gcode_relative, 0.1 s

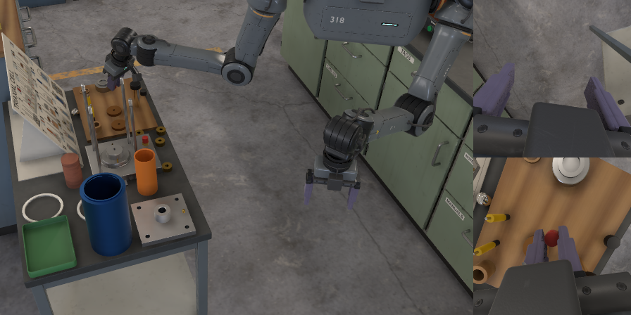R -92 -758 97, -19 -33 -92, -89 46 2, 18. L 460 -56 214, 0 0 -100, 0 -100 0, 94. Base. Camera 1417 -209 1191, -74 -6 -67, -11 99 4

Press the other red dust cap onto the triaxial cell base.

T1 G91 G1 X17.7 Y13.7 Z7.4 A-0.1 B0.7 C3.3 S9.1
